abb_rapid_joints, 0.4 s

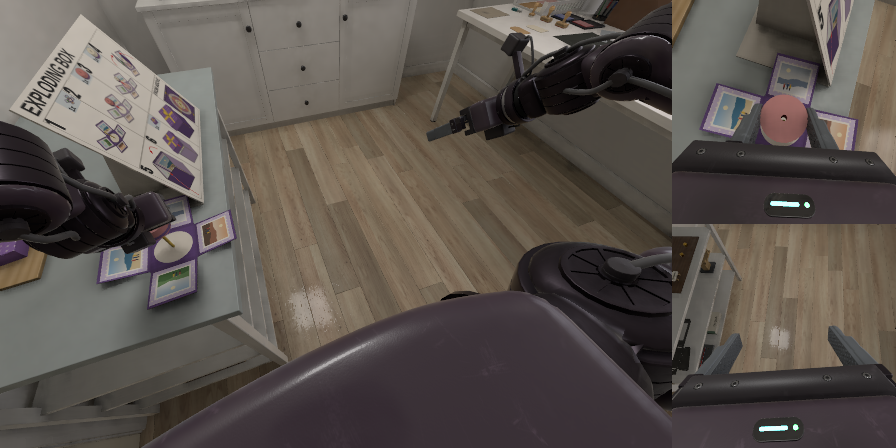R joints 70 121 -59 125 -52 7 -74, 424 -482 138, 68 0 -73, 0 -100 0, 110. L joints 111 43 -100 125 -82 -23 -3, 510 149 81, 62 6 -78, 10 -100 0, 54. Torso joints 555. Base. Camera 118 -35 456, 51 -26 -82, -46 -89 0
T_ROB_R: MoveAbsJ [69.7,120.7,-58.6,125.2,-52.3,7.4,-74.4], vmax, fine, tool0;
T_ROB_R: g_MoveTo 110.0;
T_ROB_L: MoveAbsJ [111.5,42.7,-100.4,124.6,-82.4,-23.0,-3.4], vmax, fine, tool0;
T_ROB_L: g_MoveTo 53.7;
Set_torso [555.4];
Set_base [0.0,0.0,0.0];

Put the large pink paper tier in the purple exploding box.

T_ROB_R: MoveAbsJ [69.7,120.7,-58.4,125.1,-52.4,7.5,-74.4], vmax, fine, tool0;
T_ROB_L: MoveAbsJ [113.8,41.9,-104.2,125.1,-79.9,-22.9,-2.3], vmax, fine, tool0;
T_ROB_L: g_MoveTo 52.0;
Set_base [0.1,0.0,0.0];
